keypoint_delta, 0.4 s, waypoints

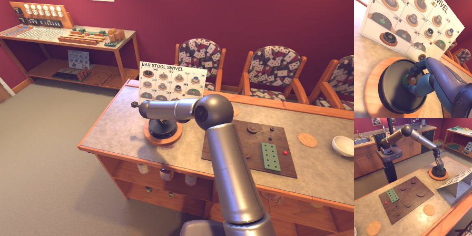R -82 686 618, 1 100 4, 45 -4 89, 24, tips 9 27 123, 25 65 125, 5 66 125, -10 42 56, -22 42 51. Base. Camera 773, 0 73 68, 100 0 0

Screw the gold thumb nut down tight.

R500500500499501495504500503t503498500i500502500m500502500r500501500l501499501 B500500500
